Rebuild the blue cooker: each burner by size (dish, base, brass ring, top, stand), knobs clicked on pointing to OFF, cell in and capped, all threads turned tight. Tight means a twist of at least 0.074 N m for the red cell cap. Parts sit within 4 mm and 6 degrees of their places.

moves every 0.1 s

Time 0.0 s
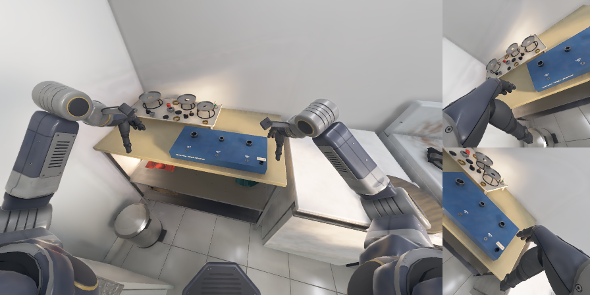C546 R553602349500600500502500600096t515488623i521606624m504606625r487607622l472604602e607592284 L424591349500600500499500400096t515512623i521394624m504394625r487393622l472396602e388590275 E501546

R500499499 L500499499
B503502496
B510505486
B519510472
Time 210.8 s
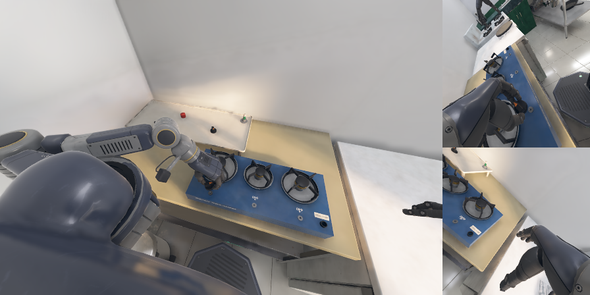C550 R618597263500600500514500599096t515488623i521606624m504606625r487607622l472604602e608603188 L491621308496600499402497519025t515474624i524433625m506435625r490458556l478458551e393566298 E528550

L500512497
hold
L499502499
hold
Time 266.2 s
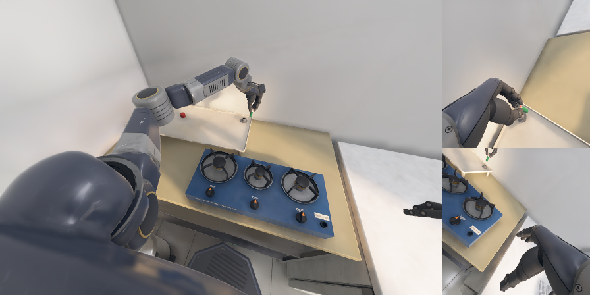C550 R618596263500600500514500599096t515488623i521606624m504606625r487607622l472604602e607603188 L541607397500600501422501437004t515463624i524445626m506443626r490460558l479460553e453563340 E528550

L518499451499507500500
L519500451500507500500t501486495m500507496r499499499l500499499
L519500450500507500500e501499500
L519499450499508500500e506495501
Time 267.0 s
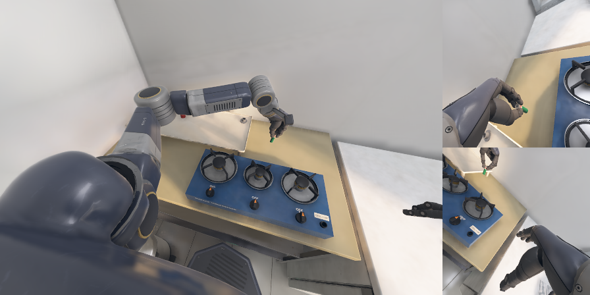C550 R618597263500600500514500599096t515488623i521606624m504606625r487607622l472604602e607603188 L558607353500600500410500455004t515463624i524445626m506443625r490457556l478458551e455563341 E528550

L519500451499508500500e519496501
L518499451499507500500e520497501
Re502500501 L518499451500507500500e524498500
L519499451500507500500e525498499
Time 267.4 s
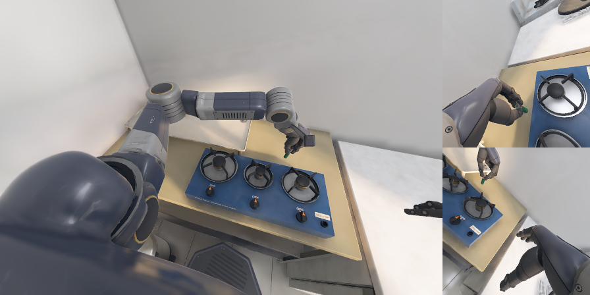C550 R618595263500600500514500599096t515488623i521606624m504606625r487607622l472604602e608602188 L565606335500600500406500465004t515463624i524445626m506443625r490457556l478458551e464560341 E528550

L518499450500508499500e528498497
L518500450500508500500e530499496
L518499451500507500500e532497494
L518500451499507500500e534498492
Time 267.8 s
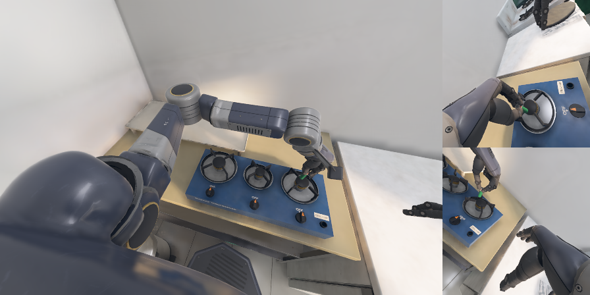C550 R618597263500600500514500599096t515488623i521606624m504606625r487607622l472604602e607603188 L575607310500600500403500477003t515462624i523447625m506442625r490457556l478458551e478560339 E528550

L518499451499507499500
L518501452500507499500
L517505453500507500500
L515511457500507500500e532503484
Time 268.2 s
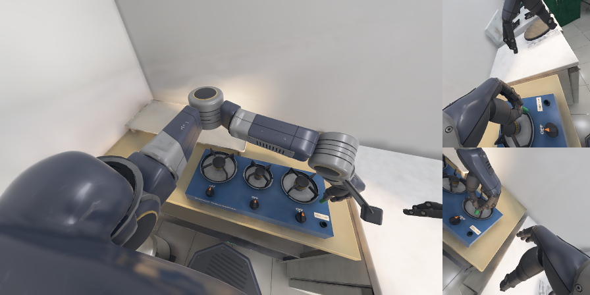C550 R618596263500600500514500599096t515488623i521606624m504606625r487607622l472604602e607603188 L583608289500600500401500488003t515462624i523447625m506442625r490457556l478458551e493560333 E528550

L511518469500505500500
L506522481500503499500
L501519491
L499512497
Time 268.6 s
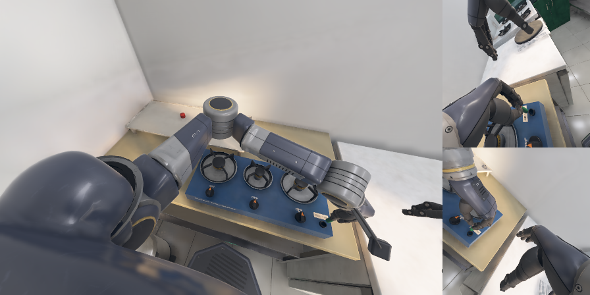C550 R618597263500600500514500599096t515488623i521606624m504606625r487607622l472604602e607603188 L587616279500600500400500493003t515462624i523447625m506442625r490457556l478458551e500565330 E528550

L498506500
hold
hold
L499499500
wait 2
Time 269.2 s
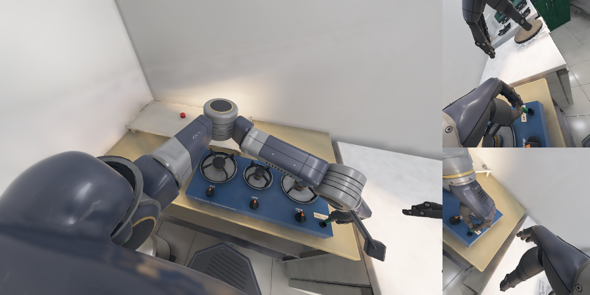C550 R618597263500600500514500599096t515488623i521606624m504606625r487607622l472604602e607603188 L587619279500600500400500493003t515462624i523447625m506442625r490457556l478458551e500566329 E528550

hold
L497502499499500498500t500487496i499505498m500509496
L497506498498500496500
L497508498499500496500
